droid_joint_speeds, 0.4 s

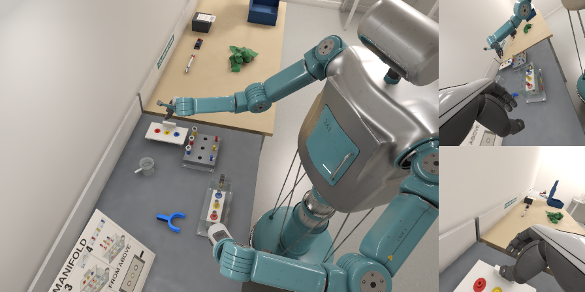R joints 42 13 -5 54 -32 -84 123, 575 -473 121, 43 -21 -88, -44 -90 0, 28, tips 15 25 124, 23 68 125, 6 68 125. L joints 60 33 -50 71 88 -77 -57, 533 185 212, 0 0 -100, -15 99 0, 28, tips 15 -25 125, 21 -68 125, 4 -69 125. Torso joints 413. Base. Camera 670 478 1066, -22 -59 -77, -96 27 6

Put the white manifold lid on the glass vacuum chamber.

[-0.03, -0.13, 0.28, 0.11, -0.24, 0.05, -0.15, 0.71, 0.000, 0.000, 0.000, 0.000, 0.000, 0.000, 0.000, 0.000, 0.000, 0.10, 0.07, 0.03, 0.17, 0.03, -0.09, 0.15, 0.71, 0.000, 0.000, 0.000, 0.000, 0.000, 0.000, 0.000, 0.000, 0.000, -0.069, 0.000, 0.000, 0.000]
